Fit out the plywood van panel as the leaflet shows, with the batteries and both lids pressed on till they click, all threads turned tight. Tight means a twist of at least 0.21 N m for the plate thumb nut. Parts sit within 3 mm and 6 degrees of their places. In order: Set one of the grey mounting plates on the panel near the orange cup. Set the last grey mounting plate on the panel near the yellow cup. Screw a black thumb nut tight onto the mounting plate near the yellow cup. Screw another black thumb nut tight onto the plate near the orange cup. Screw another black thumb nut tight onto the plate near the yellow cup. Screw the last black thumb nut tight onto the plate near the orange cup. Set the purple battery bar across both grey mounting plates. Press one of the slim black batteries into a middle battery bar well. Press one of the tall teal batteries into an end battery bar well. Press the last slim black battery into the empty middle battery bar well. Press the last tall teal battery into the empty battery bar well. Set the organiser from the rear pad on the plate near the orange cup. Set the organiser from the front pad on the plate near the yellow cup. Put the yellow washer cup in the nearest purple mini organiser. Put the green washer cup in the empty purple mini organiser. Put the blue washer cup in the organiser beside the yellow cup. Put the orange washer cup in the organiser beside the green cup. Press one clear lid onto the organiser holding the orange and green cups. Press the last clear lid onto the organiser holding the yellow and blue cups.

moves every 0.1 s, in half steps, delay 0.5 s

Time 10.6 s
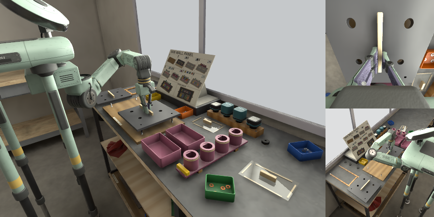C524 R472607481500600500583500555010e425551559

R500506500
R500508500
R499508498
R499508498
R498508501
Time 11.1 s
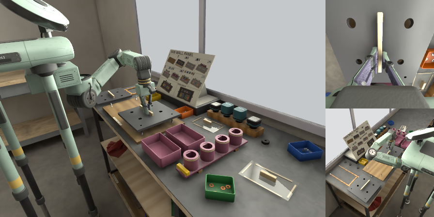C524 R472607481500600500583500555010e425551559

R500496500
hold
R500494500
hold
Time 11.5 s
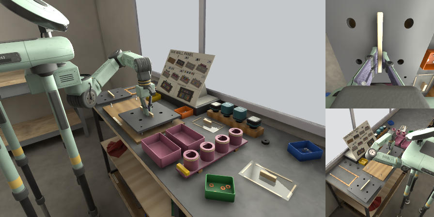C524 R472609481500600500583500555010e426552559

hold
hold
hold
R501500502
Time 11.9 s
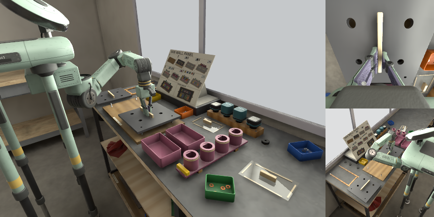C524 R472609481500600500583500555010e426552559

hold
R498498501
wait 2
R497498499
hold
